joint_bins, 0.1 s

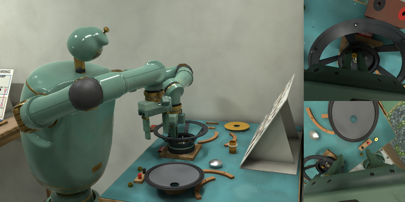R joints 126 15 -93 102 -104 106 -104, 453 -8 166, 0 0 -100, -39 -92 0, 68. L joints 106 51 -91 130 125 -109 -55, 416 189 59, 0 0 -100, -19 98 0, 16. Torso joints 191. Base. Camera 1062 -1049 616, -49 83 -27, 87 49 -7

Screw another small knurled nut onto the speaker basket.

128 128 128 128 128 128 128 158 122 128 135 128 129 122 87 0 128 128 128 128
